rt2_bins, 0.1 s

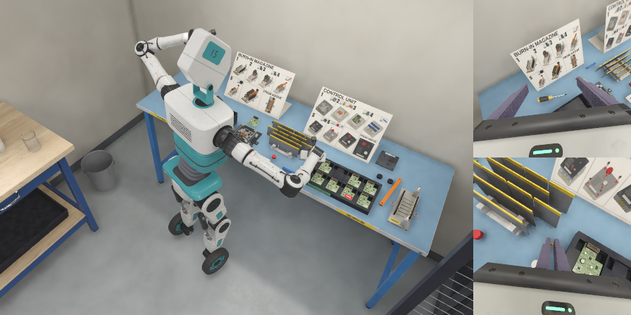R 524 -359 28, 44 37 -82, 64 -77 0, 9. L 434 298 368, 63 -11 -77, -17 -99 0, 128. Base. Camera -705 -1050 1505, 47 48 -74, 75 -66 4

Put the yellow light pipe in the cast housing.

0 128 128 128 128 128 128 255 128 128 128 128 128 128 0 128 128 128
